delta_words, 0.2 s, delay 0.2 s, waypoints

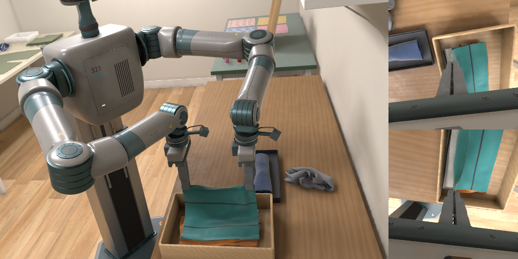R -125 748 943, 0 100 0, -17 0 -99, 3. L 79 748 907, 0 100 0, -17 0 -98, 3. Base. Camera 895, -7 50 86, 99 13 0

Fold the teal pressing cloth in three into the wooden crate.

R left 5 down 20 near 25 tipaway 0 open 2 L left 5 down 20 near 25 tipaway 0 open 3 B500499499
